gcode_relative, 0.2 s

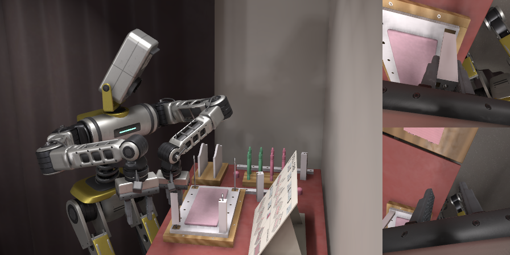R 550 -270 275, 0 0 -100, -34 -94 0, 46. L 347 24 143, -14 20 -97, -81 -59 0, 26. Base. Camera 1569 -951 951, -71 62 -32, 66 75 -3

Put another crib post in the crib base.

T2 G91 G1 X0.0 Y-0.3 Z-16.6 A0.0 B0.0 C0.0 S15.5
